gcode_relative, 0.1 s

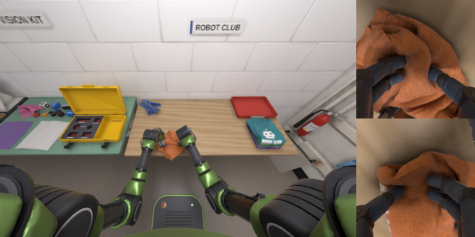R 530 -31 28, -1 14 -99, -91 42 7, 30, tips 0 -24 145, 12 23 147, -12 23 147. L 525 107 28, 0 -28 -96, 99 15 -4, 28, tips 0 24 145, 12 -21 146, -12 -22 146. Base. Head 0 52. Camera 108 1 856, 61 0 -79, 0 -100 0

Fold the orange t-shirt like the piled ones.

T1 G91 G1 X6.4 Y0.0 Z0.1 A0.0 B-0.5 C2.3 S31.3
T2 G91 G1 X0.0 Y0.0 Z0.0 A0.0 B0.0 C0.0 S27.8
